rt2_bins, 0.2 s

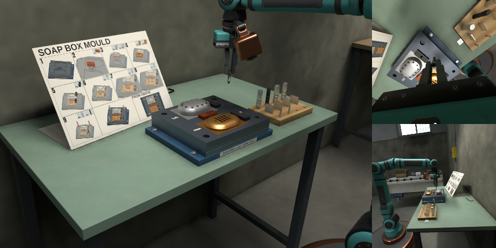R 607 7 1004, 0 0 -100, -62 -78 0, 12. Camera -72 929 1332, 62 -66 -42, -72 -69 3

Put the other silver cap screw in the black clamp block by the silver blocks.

0 138 146 119 128 127 178 255
